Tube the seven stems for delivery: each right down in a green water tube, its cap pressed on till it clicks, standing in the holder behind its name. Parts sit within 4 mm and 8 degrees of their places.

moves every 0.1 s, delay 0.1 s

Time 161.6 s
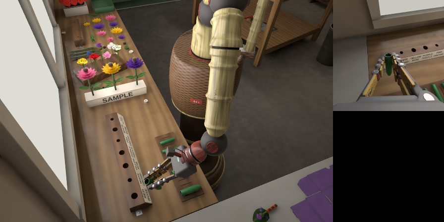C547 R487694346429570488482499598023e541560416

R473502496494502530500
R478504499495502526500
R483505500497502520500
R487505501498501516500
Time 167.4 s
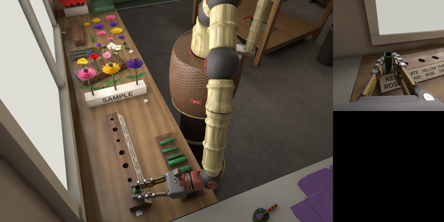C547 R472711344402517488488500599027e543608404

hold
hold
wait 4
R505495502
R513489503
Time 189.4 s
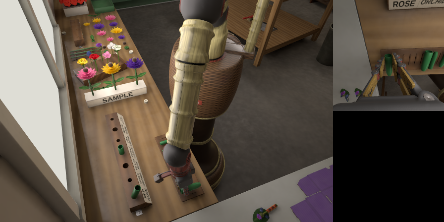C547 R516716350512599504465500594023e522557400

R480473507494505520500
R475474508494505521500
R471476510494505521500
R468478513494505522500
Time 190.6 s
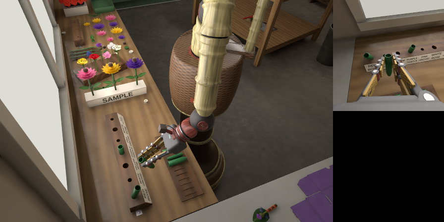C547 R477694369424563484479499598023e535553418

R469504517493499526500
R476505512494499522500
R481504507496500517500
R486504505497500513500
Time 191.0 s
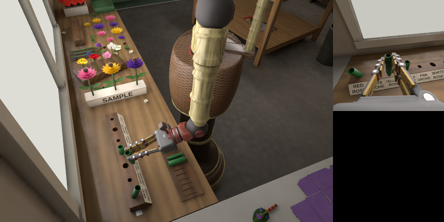C547 R464695375408531478477500597023e532572414

R490502503498500509500
R494502503499500506500
hold
hold
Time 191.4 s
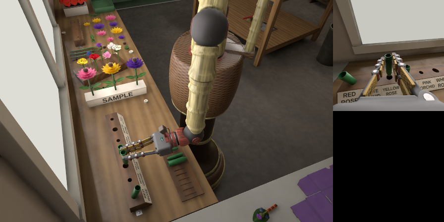C547 R460697376404519477477499597023e530582412

hold
R498501501
R497504501499500499500
R498510501
R499514501
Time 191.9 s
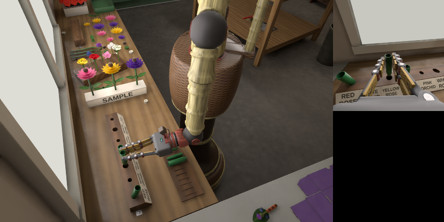C547 R459698376404517478477499597023e530583412

R500516502
R499514501
R500512502
R499512501
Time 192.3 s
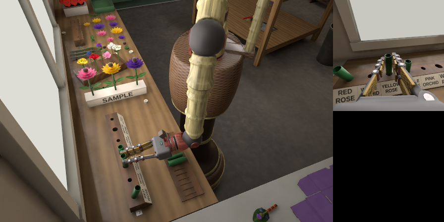C547 R459704376404517478477500597023e529589410

R500514502
R499519502501500499505
R499515501
hold
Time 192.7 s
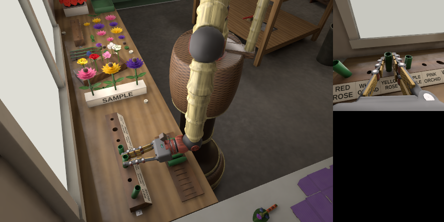C547 R460709376404516478477500597023e529595409

hold
R498499501
hold
hold
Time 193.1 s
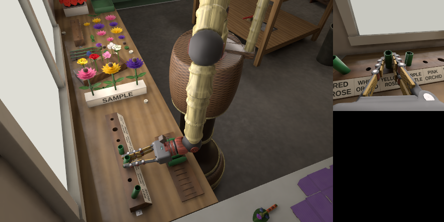C547 R459711376404518478477500597023e529596409

hold
R497498501500500496500
R496498501501500492500
R495497501502500489500
R495496501503500488500
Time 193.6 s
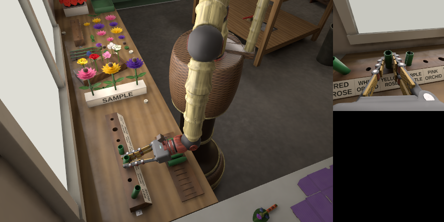C547 R459711376405523478477500597023e528593410

R495496500503500489500
R496497500502501490500
R498500501501501494500
R499502501500500497510
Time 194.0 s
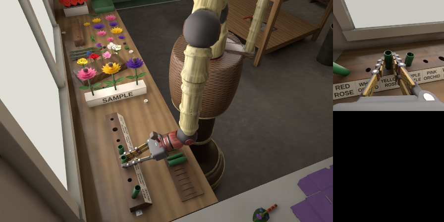C547 R457711376410539479478500597023e525583412

R500502501500500500506
hold
Re503505512
hold
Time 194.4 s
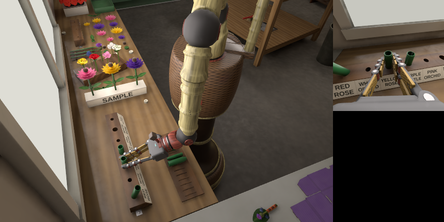C547 R457712376411540480478500598024e525582412

Re501504510
hold
hold
hold
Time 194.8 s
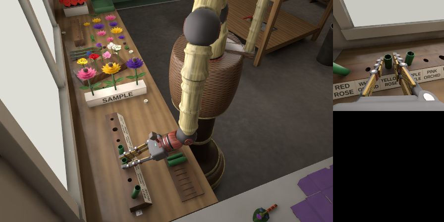C547 R457712376410540480478500597029e526583414

hold
hold
hold
hold
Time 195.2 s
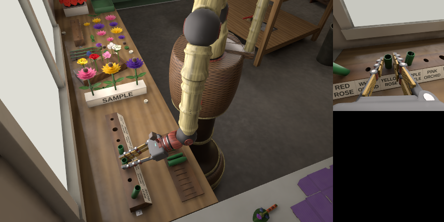C547 R457712376411540480478500597029e526583414

hold
hold
hold
hold
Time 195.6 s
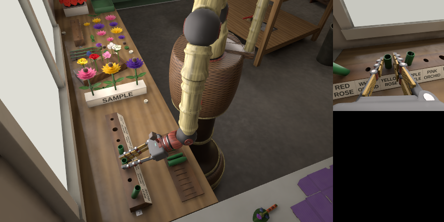C547 R457712376411540480478500597029e526583414

R499498501500500500506
hold
hold
R500499502
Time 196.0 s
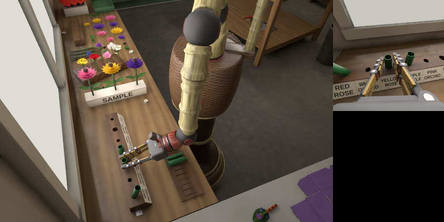C547 R457712376410540480478500597029e526583414

hold
hold
R505496502
R513491504
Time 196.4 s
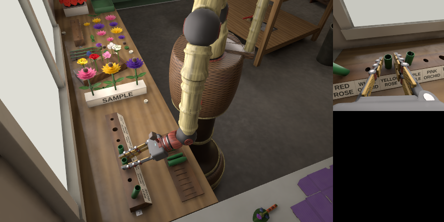C547 R457712376410540480478500598035e526583414

R520487505499500501500
R523486504499500503500
R527488497498500507500
R532491484498501512500
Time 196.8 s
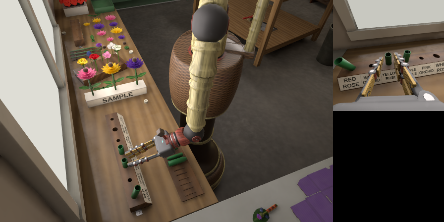C547 R465707377410537479478500597035e531580415

R535494470497501515500
R536495456497501515500
R532497454497501512500
R524498457497501510500
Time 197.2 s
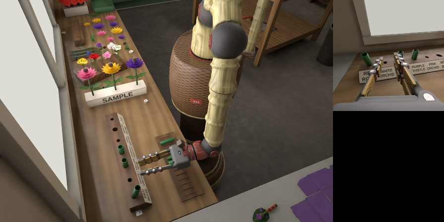C547 R479705364404519479479500598035e545590408

R515499465498501507500
R508500471499500506500
R503500478499499504500
R500501486499499503500
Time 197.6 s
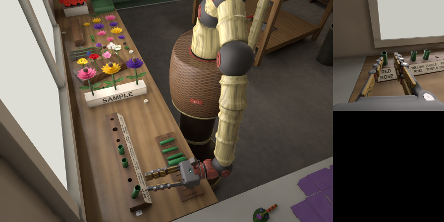C547 R485706350402508481481500598035e551601403

R498499492499500502500
hold
R499499501
hold
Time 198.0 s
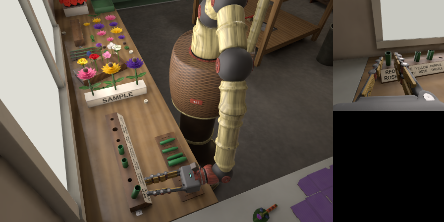C547 R485706346402506481481500598035e551606401

hold
R489500499500499500500
R478502497500498500500
R472502496
R476500496
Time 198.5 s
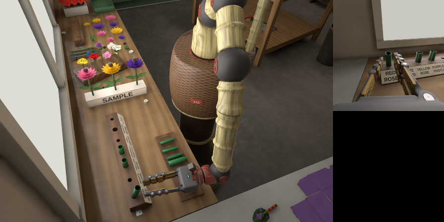C547 R483707346402505480480500598035e549607401

R486499498e490505501
R495498501e496504502
Re499504501
R500497501499500500485
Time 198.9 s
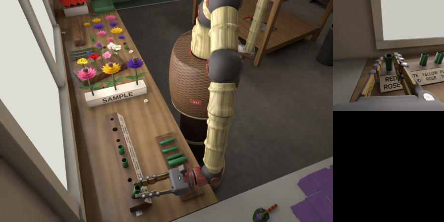C547 R475708344402506479479500598035e544608402

R499499501
hold
hold
hold
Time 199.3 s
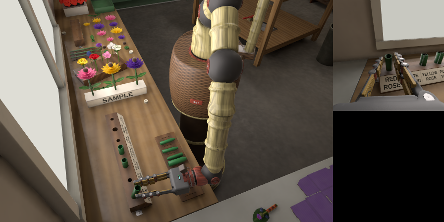C547 R475707344402506479479501598035e544608402

hold
hold
hold
R498498501501500496495
R496497500502500492500
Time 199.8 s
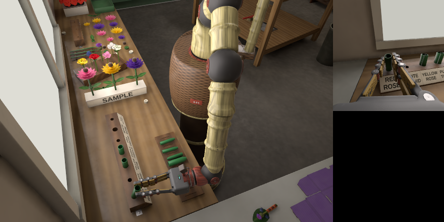C547 R475707344402505479479501598023e544608402

R494496500503500488500
R493496500503500486500
R493496500503500485500
R494497500503500486500
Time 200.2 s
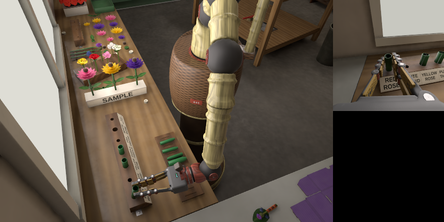C547 R473707344404520479479500598023e542598403

R495500501502500491500
R498504501
R499509501
R499510501
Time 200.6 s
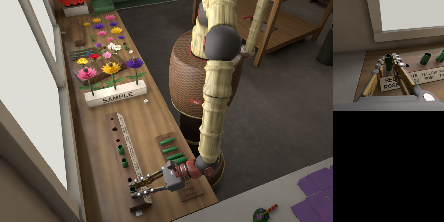C547 R472707343408533480479500598023e540590404

R499506502
hold
hold
hold
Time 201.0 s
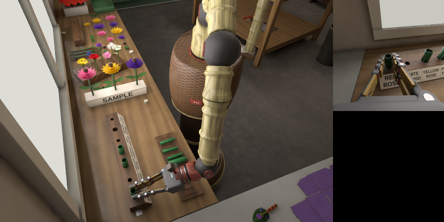C547 R471711343408532480479500598023e540593403

hold
R499499501500501500512
hold
hold
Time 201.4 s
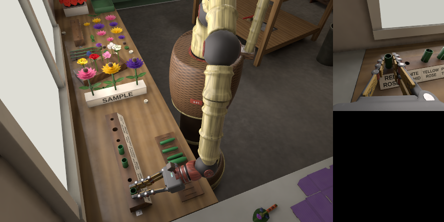C547 R472711344408533480479500598023e540593403

hold
hold
hold
hold
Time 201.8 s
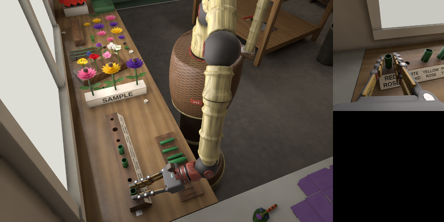C547 R471711343408533480479500598032e540593403

hold
R504495503
R512490504
R518485505501499497500
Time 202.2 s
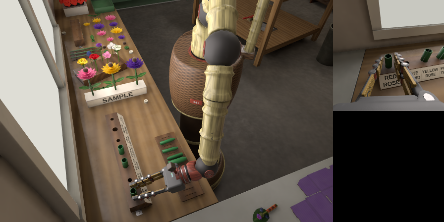C547 R472710344408533480479500598035e540593403

R518484504502499492500
R515486505504498484490
R513488505505498475500
R513490506507498469500
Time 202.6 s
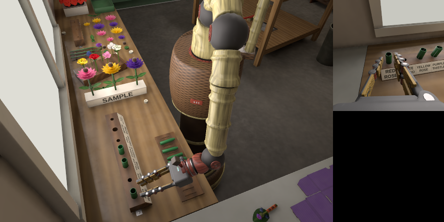C547 R480705345414546480477500597035e543582406

R513492507508498466500
R513495509510497466500
R512498510510496466500
R510500510509495469500
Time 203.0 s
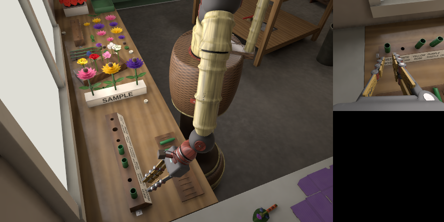C547 R485703348438577484474500597025e535559412

R507502509507496474500
R505503508506496478500
R504504509506496480500
R503504509506496481500
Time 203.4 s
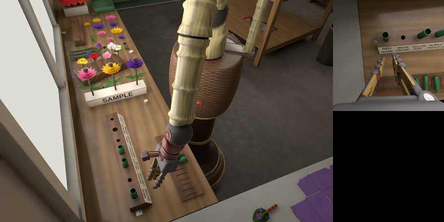C547 R488704351470595490468500595025e524548411

R502505508507496482500
R501505506506496483500
R501505504505496484500
R501504503504497487500
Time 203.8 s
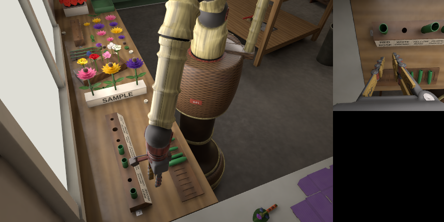C547 R489707354496600499462500593025e514548408

R500502502503498491500
R500501502502499495500
hold
R500499501500500499500
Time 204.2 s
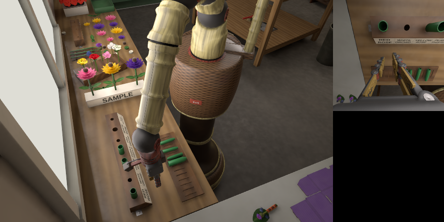C547 R489708354508600503460500592025e509552407

hold
R500498501
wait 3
R501498500
hold
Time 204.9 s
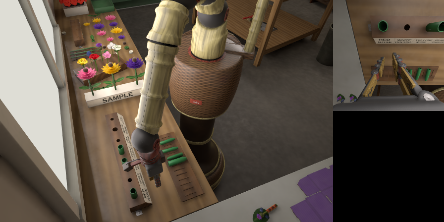C547 R489708354508600503460500592025e508553407

hold
hold
B499500500
B492498500
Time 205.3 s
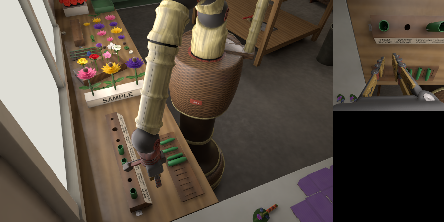C547 R489708354508600503460500592025e508553407

B480496500
B465493500
R501496506 B452490500
B443488499
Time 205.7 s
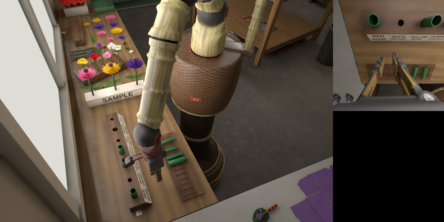C547 R490709360508600504460500592025e509552415

B437487499
B434487499
R499501498 B435487500
B441487500
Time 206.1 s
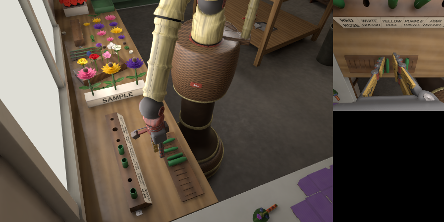C547 R493708390508600503460500592025e511552439

B449489500
B460492500
B474495500
B488497500
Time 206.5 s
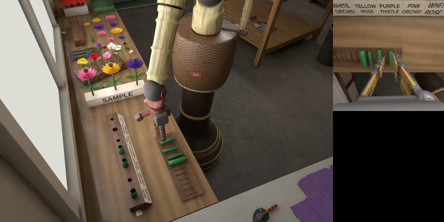C547 R494708409508600503460501592025e513553460

hold
hold
hold
hold
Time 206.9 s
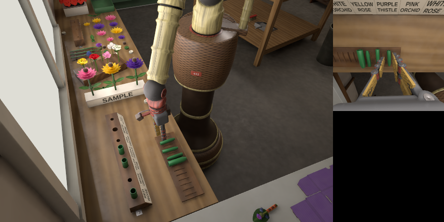C547 R494709409508600503460500592025e513554463

hold
hold
hold
hold
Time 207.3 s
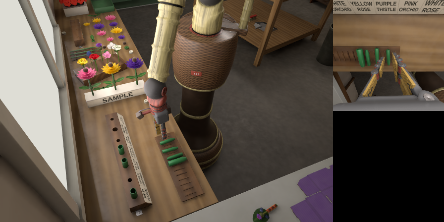C547 R494708411508600503460500592025e513552464

R500502500
R500504499
R500505500
R500503500
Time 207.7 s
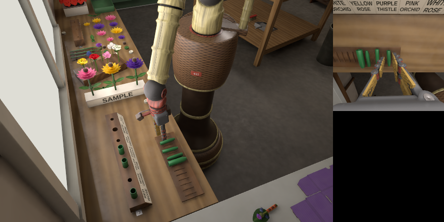C547 R494709410508600503460500592025e513553463

R500501501
hold
hold
R500507501500500500497
R500515502
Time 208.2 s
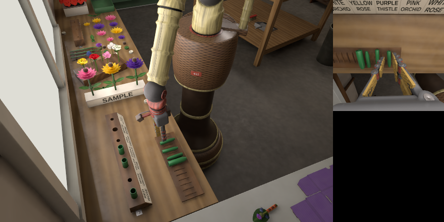C547 R494710410508600503460500592025e513555462

R500523502500499500497
R500524501
R500521501500500500500
R501515502
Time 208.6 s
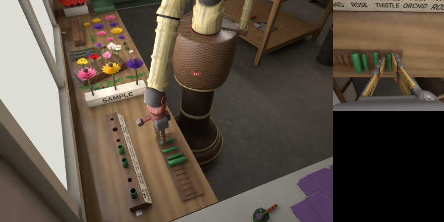C547 R494717410508600504459500591022e512561460

R500506501
hold
hold
R500499501500500500490
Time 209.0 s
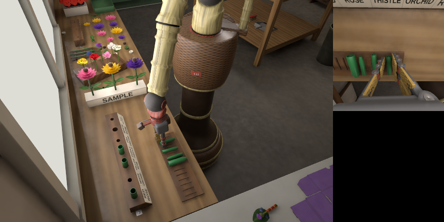C547 R494723410508600504460500591022e511564459

hold
hold
hold
hold
hold
